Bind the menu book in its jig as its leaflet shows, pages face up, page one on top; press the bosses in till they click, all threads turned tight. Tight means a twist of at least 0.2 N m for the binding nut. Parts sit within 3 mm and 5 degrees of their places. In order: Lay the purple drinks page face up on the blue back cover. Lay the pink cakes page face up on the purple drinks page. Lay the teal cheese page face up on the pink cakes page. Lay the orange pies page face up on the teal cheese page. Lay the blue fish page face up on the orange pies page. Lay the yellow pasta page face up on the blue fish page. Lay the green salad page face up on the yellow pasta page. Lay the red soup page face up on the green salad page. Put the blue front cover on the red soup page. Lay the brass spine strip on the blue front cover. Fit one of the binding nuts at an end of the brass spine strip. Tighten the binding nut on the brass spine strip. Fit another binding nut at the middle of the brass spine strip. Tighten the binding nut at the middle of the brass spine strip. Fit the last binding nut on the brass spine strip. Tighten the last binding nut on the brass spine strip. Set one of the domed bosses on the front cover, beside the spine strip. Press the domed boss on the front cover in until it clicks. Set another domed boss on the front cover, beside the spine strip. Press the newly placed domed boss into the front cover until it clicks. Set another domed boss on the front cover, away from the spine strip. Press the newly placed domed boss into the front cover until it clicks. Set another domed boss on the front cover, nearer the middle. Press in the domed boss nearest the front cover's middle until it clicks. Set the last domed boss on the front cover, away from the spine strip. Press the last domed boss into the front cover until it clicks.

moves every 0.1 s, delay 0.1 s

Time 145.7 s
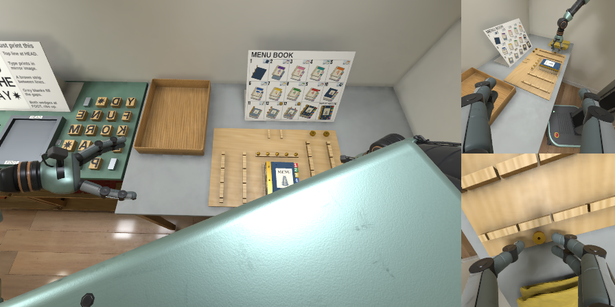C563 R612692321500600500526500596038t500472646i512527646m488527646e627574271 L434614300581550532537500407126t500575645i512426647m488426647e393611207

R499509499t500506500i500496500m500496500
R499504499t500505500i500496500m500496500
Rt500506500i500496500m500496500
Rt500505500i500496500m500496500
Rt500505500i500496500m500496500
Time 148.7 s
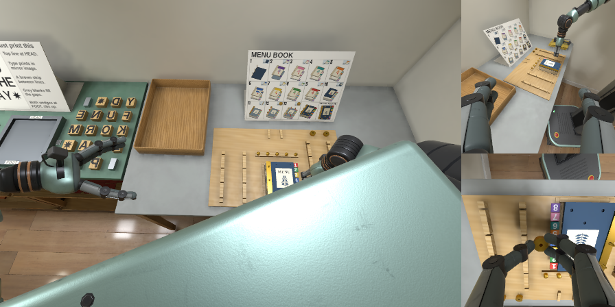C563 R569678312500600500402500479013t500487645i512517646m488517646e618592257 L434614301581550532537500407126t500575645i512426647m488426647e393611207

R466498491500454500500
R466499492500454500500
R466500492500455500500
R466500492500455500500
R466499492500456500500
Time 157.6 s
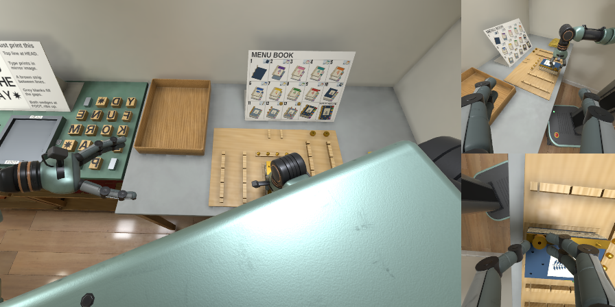C563 R536682303500600500469500595025t500479645i512521646m488521646e565618229 L434614301581550532537500407126t500575645i512426647m488426647e394611207

R502500500500443500500
R501500500500442500500
R501500501500442500500
R501499501500443500500
R501499501500442500500
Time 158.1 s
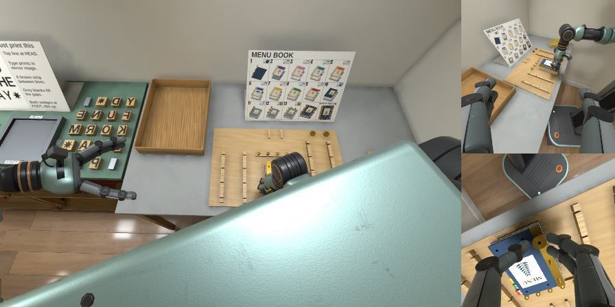C563 R536682304500600500402500519025t500479645i512521646m488521646e566619230 L434614301581550532537500407126t500575645i512426647m488426647e394611207

R501499501500442500500
R500500500500441500500
R500500500500441500500
R500501500500442500500
R500503500500443500500
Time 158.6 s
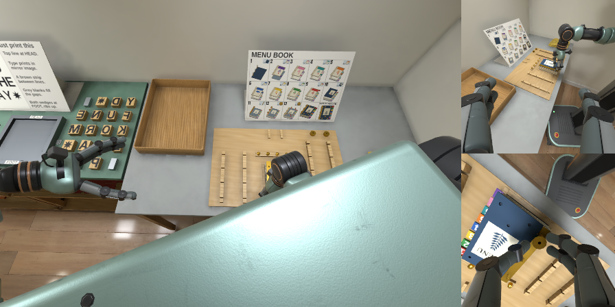C563 R536682304500600500437500423025t500479645i512521646m488521646e566619231 L434614301581550532537500407126t500575645i512426647m488426647e394611207

R499504500500443500500
R499504500501443500500
R500503500501460500500
R500501499500481500500
hold
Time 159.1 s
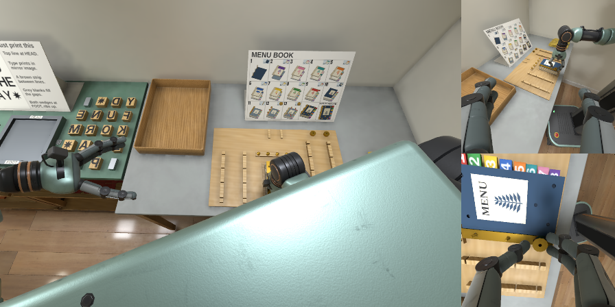C563 R535684304500600500520500402025t500479645i512521646m488521646e564619231 L434614301581550532537500407126t500575645i512426647m488426647e394611207

hold
R501499499t500501500i500499500m500499500
Rt500504500i500495500m500496500
R501500499500501500500
R501500499t500504500i500495500m500496500
R501499499500501500500t500502500i500501500m500496500
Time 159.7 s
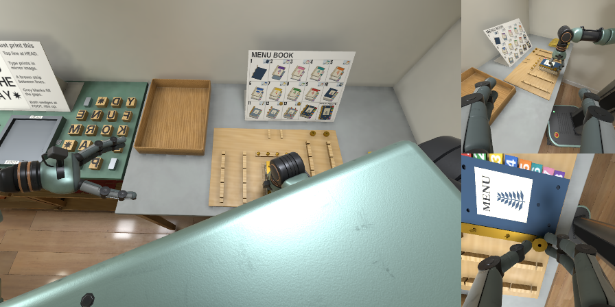C563 R535684304500600500520500402019t500482645i512517647m488518646e564619230 L434614301581550532537500407126t500575645i512426647m488426647e394611207

R501499500500503500500t500504499i500497499m500498499
R501500500500512500500t500513495i500490496m500491497
R501500499500523500500t500520491i500484494m500485494
R502499499500538500500t500515493i500488495m500488495
R502499499500550501500t500515493i500488496m500487495
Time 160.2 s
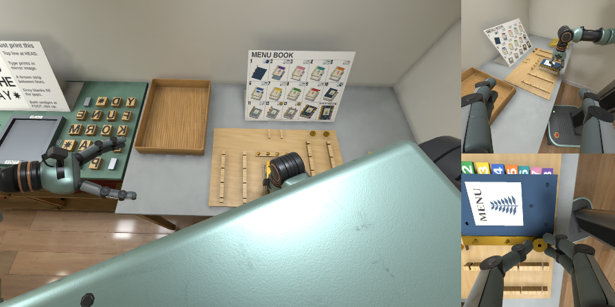C563 R536684304500600500486500401014t500485645i512515646m488516646e565619230 L434614301581550532537500407126t500575645i512426647m488426647e394611207

R502499499500557500500t500515493m500487495
R502499499500557500500t500518491i500487495m500484494
R501499499500557500500t500521490i500485494m500482493
R501499499500556500500
R501499498500556500500
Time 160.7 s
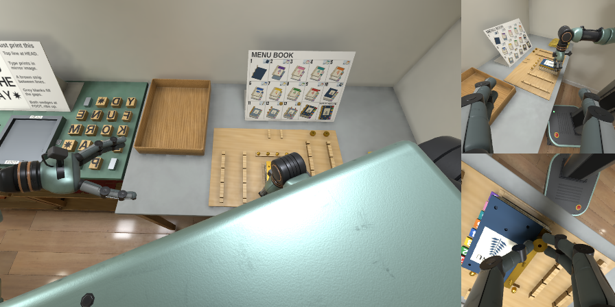C563 R536684304500600500408500462013t500485644i512514646m488516646e566619231 L434614301581550532537500407126t500575645i512426647m488426647e394611207

R501499498500557500500
R501499498500558500500
R501499499500557500500
R501499499500558500500
R500499499500559500500
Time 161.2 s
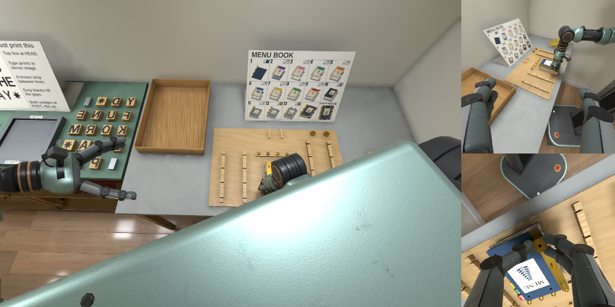C563 R536684303499600500421500561013t500485644i512515646m488516646e566618230 L434614301581550532537500407126t500575645i512426647m488426647e394611207

R500499499500560500500
R500499499500559500500
R500499499500560500500
R500499500500559500500
R500499500500560500500
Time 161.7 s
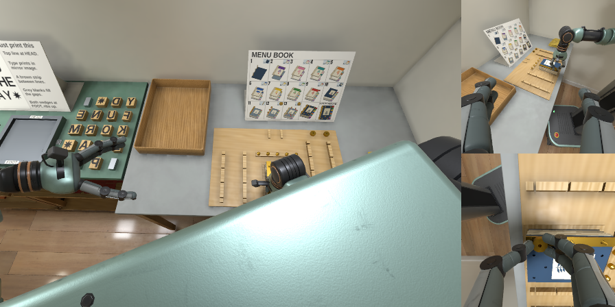C563 R535684303500600500519500598013t500485644i512514646m488516646e564618229 L434614301581550532537500407126t500575645i512426647m488426647e394611207

R500498500500559500500
R500499500500558500500
R500499500500556500500
R501498500500556500500
R501498500500557501500
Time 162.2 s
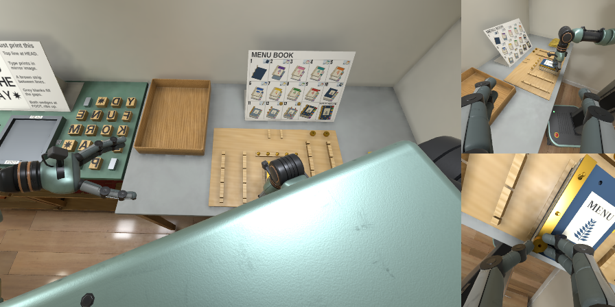C563 R535684303500600500595500532013t500485644i512514646m488516646e563619229 L434614301581550532537500407126t500575645i512426647m488426647e394611207

R501499501500558501500
R500499501500558500500
R500498500500557500500
R501498500500558500500
R502499500500553500500
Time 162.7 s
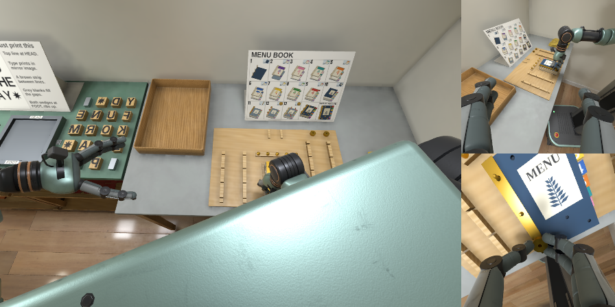C563 R535684304500600500574500432013t500485644i512514646m488516646e564619230 L434614301581550532537500407126t500575645i512426647m488426647e394611207

R501499500500533500500
hold
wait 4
R500498500
hold
hold
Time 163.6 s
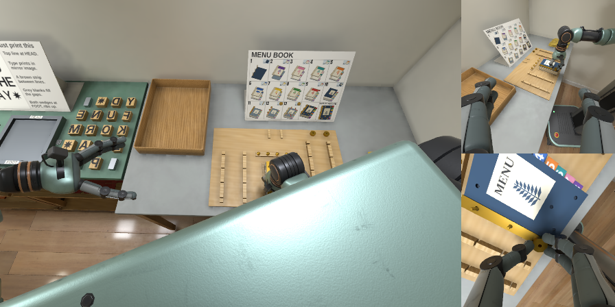C563 R535684304500600500551500414013t500485644i512514646m488516646e564619230 L434614301581550532537500407126t500575645i512426647m488426647e394611207

R501497499t500515493i500489496m500486494
R501497499500498500500t500505498i500496499m500495498
R500497499500492500500t500499500i500501500m500501500
R500496499501484500500t500498500i500502500m500502500
R500495499501467500500t500498500i500503500m500503500
R500495499500452500500
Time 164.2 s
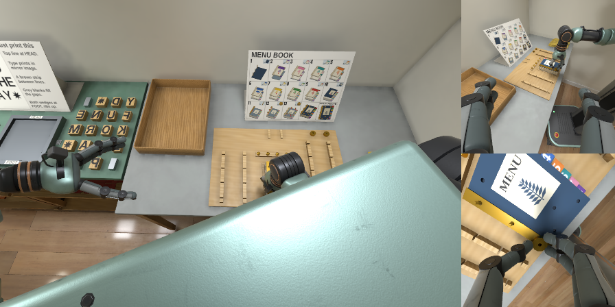C563 R535683304500600500566500425018t500483645i512517647m488519646e564619230 L434614301581550532537500407126t500575645i512426647m488426647e394611207

R500496498500444500500m500501500
R501497498500443500500t500498500i500501500
R501499498500443500500t500497500i500502500
R501499498500442500500m500501500
R502499498500443500500
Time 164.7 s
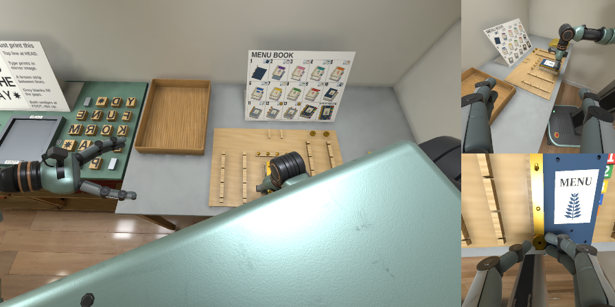C563 R535682303500600500598500518023t500480645i512519646m488520646e563619229 L434614301581550532537500407126t500575645i512426647m488426647e394611207

R502499498500442500500
R502500499500442500500t500499501
R502500499500442500500
R502500499500442500500
R502499499500444500500
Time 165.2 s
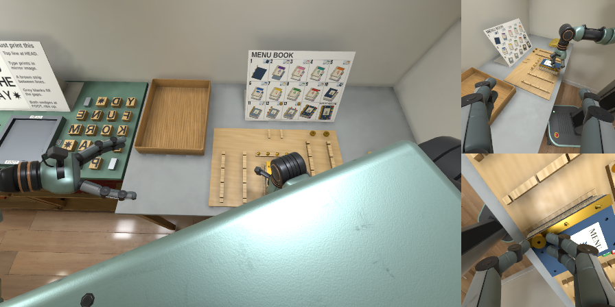C563 R535682303500600500531500595025t500478646i512520647m488521646e564618229 L434614301581550532537500407126t500575645i512426647m488426647e394611207

R502499499500443500500
R502499500500441500500
R501500500500442500500
R501500500500444500500
R501499500500443500500
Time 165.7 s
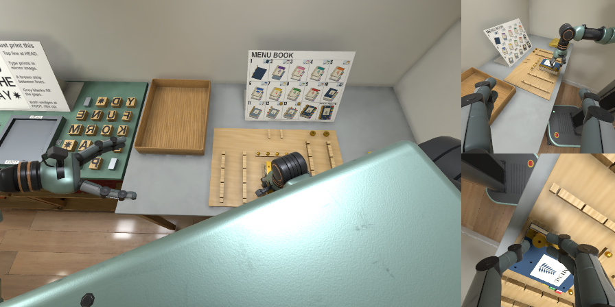C563 R536682303500600500432500573025t500478646i512520647m488521646e565618229 L434614301581550532537500407126t500575645i512426647m488426647e394611207

R501499501500443500500
R501500501500442500500
R501500501500442500500
R501499501500443500500
R500499500500443500500
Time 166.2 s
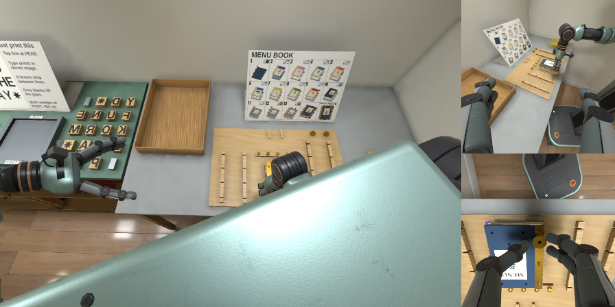C563 R536682304500600500403500477025t500478646i512520647m488521646e566619230 L434614301581550532537500407126t500575645i512426647m488426647e394611207

R500500500500443500500
R500501500500442500500
R500503500500443500500
R499504500500443500500
R499504500500443500500
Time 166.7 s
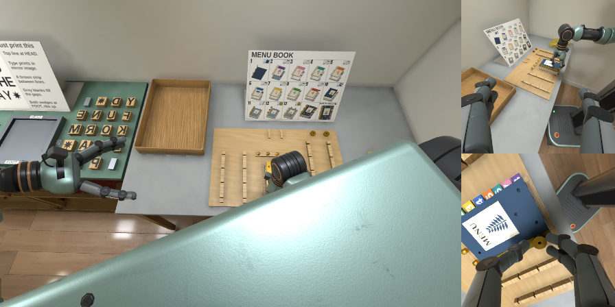C563 R536683304500600500473500404025t500478646i512520647m488521646e565619231 L434614301581550532537500407126t500575645i512426647m488426647e394611207

R500503500500460501500
R500501499500482501500
hold
R501499499
hold
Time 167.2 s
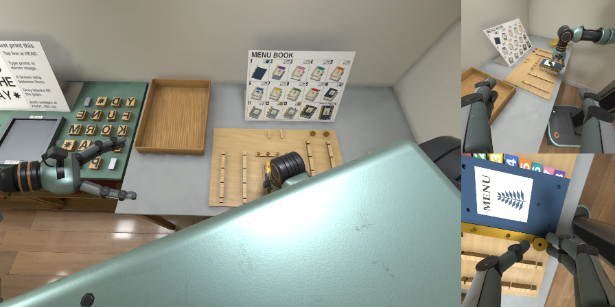C563 R535684304499600500520500402025t500478646i512520647m488521646e565619231 L434614301581550532537500407126t500575645i512426647m488426647e394611207

hold
hold
R501500500
hold
R501500499
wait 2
R501500500t500506500i500495500m500496500
hold
Rt500506500i500495500m500496500
R501500500501501500500i500501500m500500501
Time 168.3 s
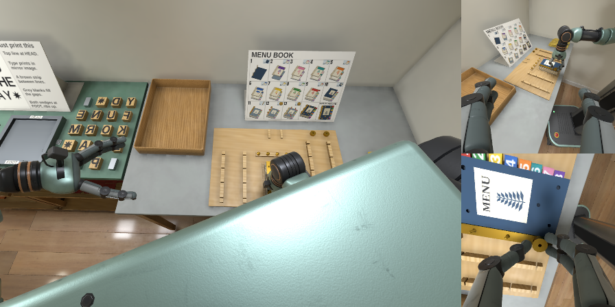C563 R535684304499600499520500402018t500482646i512518647m488518647e565619231 L434614301581550532537500407126t500575645i512426647m488426647e394611207

Rt500509496i500493497m500494498
R500500499500503500500t500517492i500486495m500486495
R501500499500512500500t500519490i500483493m500483493
R501499499500523500500t500515493i500488496m500488495
R501499499500538500500
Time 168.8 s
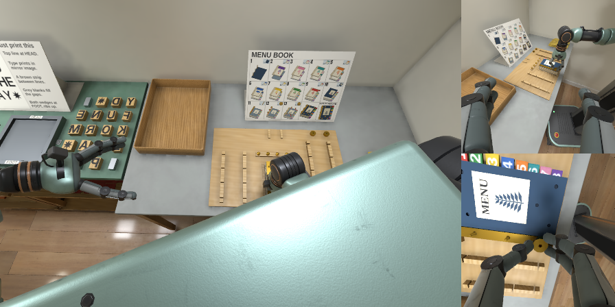C563 R536684304500600500507500400014t500485645i512515646m488517646e565619230 L434614301581550532537500407126t500575645i512426647m488426647e394611207

R501499499500550500500
R502499499500556500500
R501499499500556500500t500517492i500486495m500486495
R501499499500556500500t500515493i500488495m500487495
R501499499500556500500t500518491i500486494m500485494
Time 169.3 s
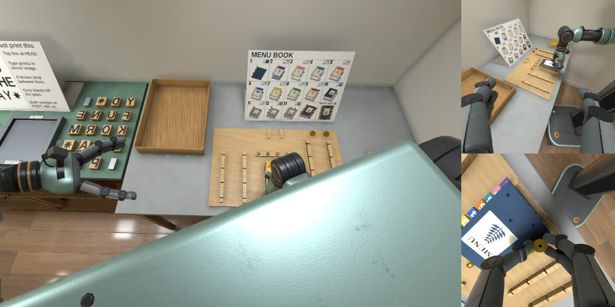C563 R536684304500600500424500436014t500485645i512515646m488517646e565619231 L434614301581550532537500407126t500575645i512426647m488426647e394611207

R501499499500557500500t500521490i500484494m500483493
R501499499501558500500
R500499499501558500500
R500499499500559500500i500484493
R500499500500560501500
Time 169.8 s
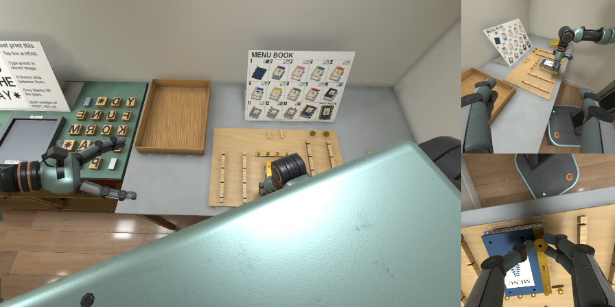C563 R536684303500600500407500536013t500486645i512515646m488516646e565619230 L434614301581550532537500407126t500575645i512426647m488426647e394611207

R500499500500558500500
R500499500500559500500
R500499500500559500500
R500499500500560500500
R500499500500560500500
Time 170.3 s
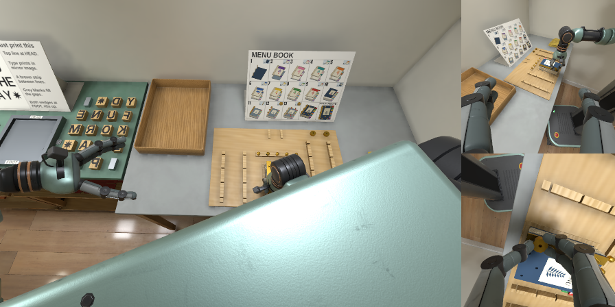C563 R536684303500600500488500599013t500485645i512515646m488516646e565619230 L434614301581550532537500407126t500575645i512426647m488426647e394611207

R500499500500560500500
R500499500500559500500
R501499500500559500500
R501499500500558500500
R501499500500557500500
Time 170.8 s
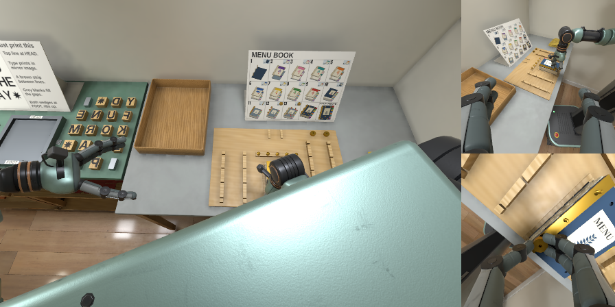C563 R535684303500600500582500557013t500485645i512515646m488516646e564619229 L434614301581550532537500407126t500575645i512426647m488426647e394611207

R501499500500558500500
R501499500500558500500
R501499500500557500500
R501499500500557500500
R501499500500556500500
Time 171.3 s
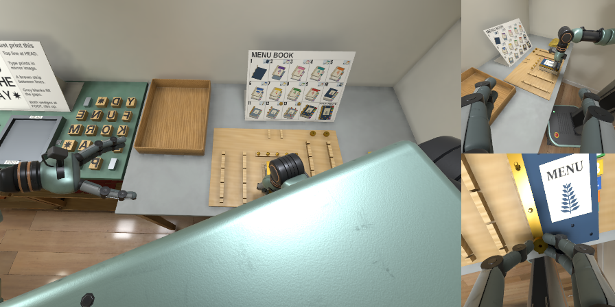C563 R535684304500600500590500456013t500486645i512515646m488516646e564619230 L434614301581550532537500407126t500575645i512426647m488426647e394611207

R501499499500550500500t500516493i500488496m500486495
R501499499500528500500t500517492i500487495m500486494
R500499499500510500500t500519491i500485495m500484494
Rt500520490i500485494m500483493
Rt500515493i500488496m500487495
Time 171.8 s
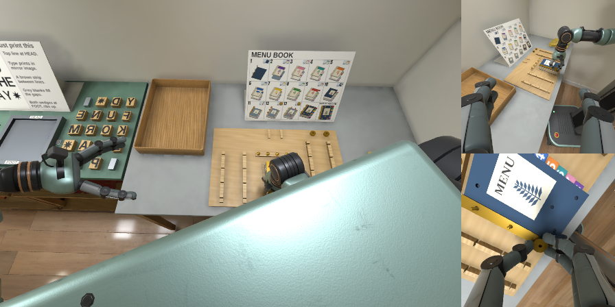C563 R535684304500600500552500414013t500485645i512515646m488516646e564619230 L434614301581550532537500407126t500575645i512426647m488426647e394611207

Rt500510496i500492497m500492497
R500498499500499501500t500502499i500498499m500498499
R500498499500497501500t500499500i500501500m500501500
R500497499500491500500t500498500i500502500m500502500
R500497499500480500500t500497500i500503500m500503500
R499496498501463500500
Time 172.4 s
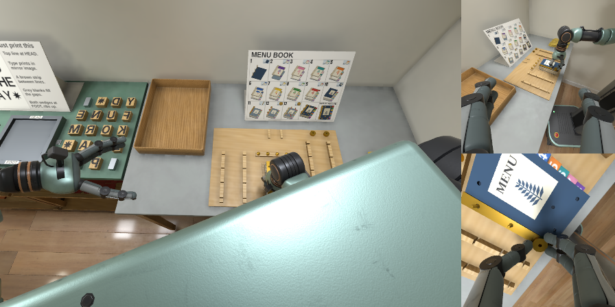C563 R535684304500600500560500420019t500483645i512518646m488519646e564619231 L434614301581550532537500407126t500575645i512426647m488426647e394611207

R500495498501449499500m500502500
R500495498500444499500t500498500m500501500
R501496498500443500500m500499500
R501498499500443500500t500498500i500501500m500499500
R502499499500443500500m500500501
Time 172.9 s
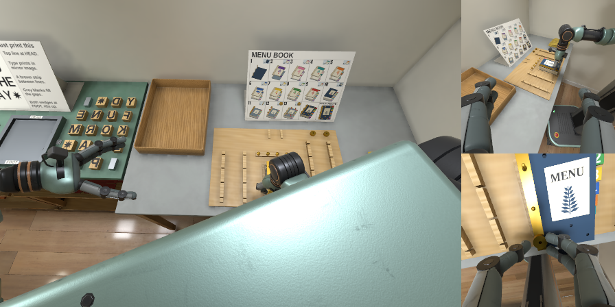C563 R535682303500600500600500503023t500480645i512520646m488520646e563619229 L434614301581550532537500407126t500575645i512426647m488426647e394611207

R501500498500443500500m500501500
R501500498500442500500
R502499498500443499500
R502499499500442499500
R502500499499443500500
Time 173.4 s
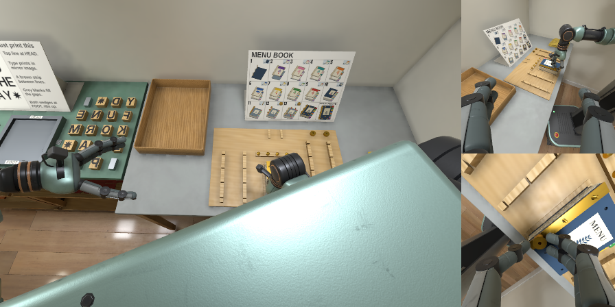C563 R535682303501600501547499588025t500479645i512520646m488521646e563618228 L434614301581550532537500407126t500575645i512426647m488426647e394611207

R502500500499442500500
R502499500500442500500
R502499500500443500500
R502500500500443500500
R502500500500442500500
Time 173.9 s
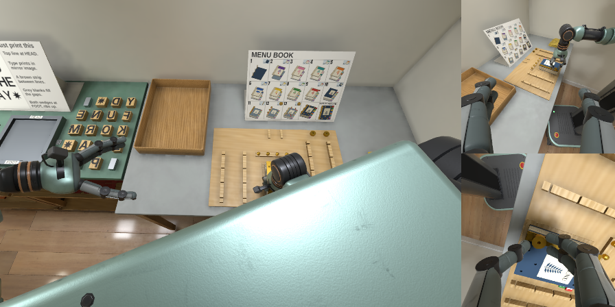C563 R536682303500600500446500584025t500479645i512520646m488521646e565618229 L434614301581550532537500407126t500575645i512426647m488426647e394611207

R501499500500442500500
R501499500500443499500
R501499501500444499500
R500500501500443500500
R500500501499443500500
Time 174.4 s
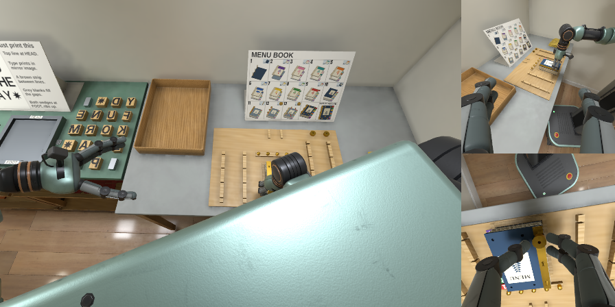C563 R536682304500600501400501493025t500479645i512520646m488521646e565619230 L434614301581550532537500407126t500575645i512426647m488426647e394611207

R500500500500443500500
R500500500500443500500
R500501500500442499500
R500503500500443499500
R499504500500442500500
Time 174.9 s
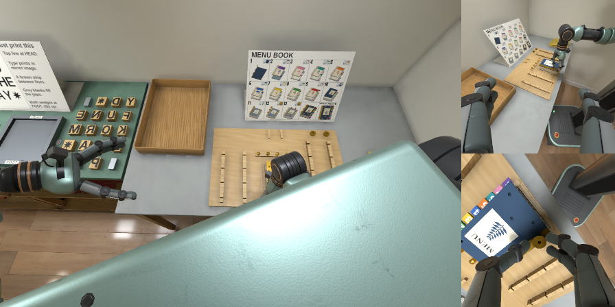C563 R536682304501600500458501409025t500479645i512520646m488521646e564619230 L434614301581550532537500407126t500575645i512426647m488426647e394611207

R500504500500445500500
R500502500500464500500
R500501499500486500500
hold
R501499499
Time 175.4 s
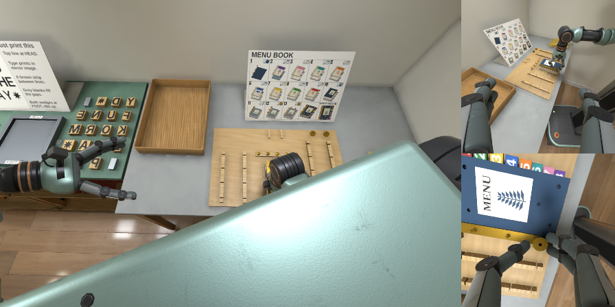C563 R535684304500600500521500402025t500479645i512520646m488521646e564619230 L434614301581550532537500407126t500575645i512426647m488426647e394611207

R501499500500500500500t500503500i500497500m500498500
Rt500505500i500495500m500496500
hold
Rt500504500i500501500m500496500
R501500500500501500500t500502499i500497499m500499499
